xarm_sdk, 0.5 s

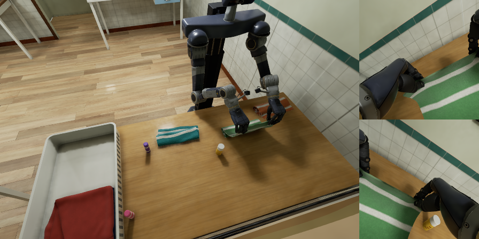R 596 -95 966, 29 18 -94, 95 4 30, 0, tips 15 40 125, 23 51 126, 6 54 127, -12 47 122, -28 49 109. L 590 82 965, 30 -16 -94, -95 -4 -29, 0, tips 14 -38 125, 21 -52 126, 2 -52 126, -13 -47 122, -28 -49 110. Base. Camera 976 -564 1733, -58 15 -80, 27 96 -1
right.set_servo_cartesian([596.2, -94.7, 966.0, 162.3, -9.2, 95.2])
right.set_gripper_position(0)
right.move_thumb(14.5, 40.0, 125.1)
right.move_index(22.8, 50.9, 125.9)
right.move_middle(6.0, 53.7, 127.4)
right.move_ring(-12.5, 47.1, 121.9)
right.move_little(-27.6, 49.1, 109.2)
left.set_servo_cartesian([589.7, 81.8, 964.9, -162.6, -9.5, -90.5])
left.set_gripper_position(0)
left.move_thumb(14.3, -37.7, 125.5)
left.move_index(20.7, -51.9, 126.1)
left.move_middle(2.0, -51.8, 126.0)
left.move_ring(-12.7, -47.1, 121.6)
left.move_little(-27.9, -48.8, 109.6)
base.move(0.0, 0.0, 0.0)

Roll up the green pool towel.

right.set_servo_cartesian([568.9, -95.2, 989.5, 159.6, -9.2, 95.5])
right.set_gripper_position(2)
right.move_thumb(19.0, 74.4, 108.1)
right.move_index(18.6, 31.5, 116.7)
right.move_middle(5.2, 39.9, 120.8)
right.move_ring(-12.4, 47.2, 121.8)
right.move_little(-27.6, 49.8, 109.2)
left.set_servo_cartesian([562.8, 81.6, 989.0, -159.9, -9.5, -91.4])
left.move_thumb(18.9, -73.8, 108.0)
left.move_index(19.2, -30.9, 116.6)
left.move_middle(4.4, -41.4, 120.6)
left.move_ring(-12.6, -47.5, 121.6)
left.move_little(-27.9, -48.7, 109.5)
base.move(-0.1, 0.0, 0.0)
